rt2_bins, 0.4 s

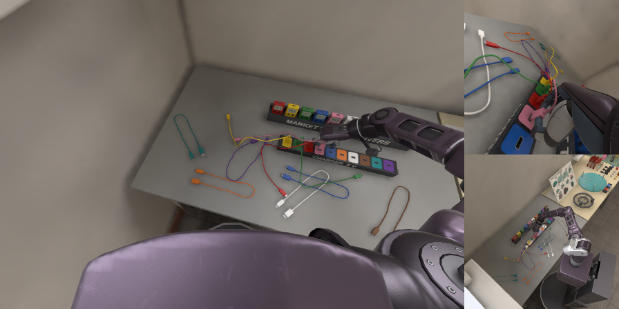R 447 -325 846, 5 3 -100, 28 96 4, 6, tips 15 25 91, 15 50 92, 5 38 53, -8 36 47, -18 35 43. Base. Head 0 63. Camera 114 -3 1432, 45 0 -89, 0 -100 0

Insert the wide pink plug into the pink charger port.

0 128 127 126 127 128 132 255 128 130 126 128 126 126 128 128 128 128 128 128 128 128 128 128 128 128 128 128
